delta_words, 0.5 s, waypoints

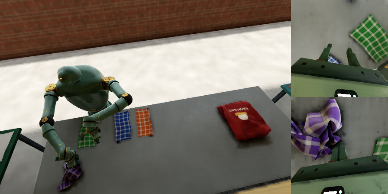R -570 1141 282, -1 100 -1, -33 1 94, 2. L -405 996 404, -9 99 -15, -63 6 77, 49. Base. Camera 1955, -3 78 62, 100 4 0

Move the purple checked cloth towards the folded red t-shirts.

R left 7 down 2 away 27 open 4 L right 0 B500500500
